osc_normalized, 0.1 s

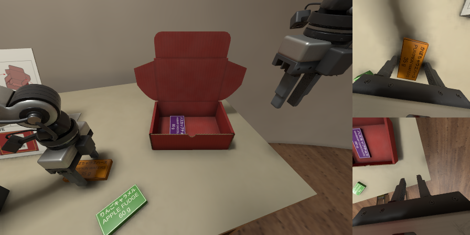R 327 -288 205, 1 0 -100, 0 -100 0, 30. L 355 191 21, 0 0 -100, 99 -12 0, 72. Base. Head -10 42. Camera 123 -14 378, 73 -13 -67, -17 -99 0

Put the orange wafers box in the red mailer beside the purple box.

[0.000, 0.000, 0.000, 0.000, 0.000, 0.000, 0.46, 0.000, -0.001, -0.005, 0.000, 0.000, 0.000, -0.25, 0.000, 0.000, 0.000, 0.000, 0.000]
